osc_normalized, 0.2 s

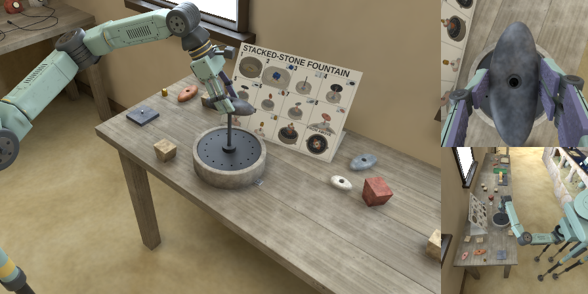R 747 -347 251, 18 -47 -87, -94 -35 0, 58. Base. Camera 123 -851 785, 57 49 -66, 65 -76 0

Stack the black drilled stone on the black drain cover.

[-0.002, 0.001, -0.104, 0.000, 0.000, 0.000, 0.20, 0.000, 0.000, 0.000]
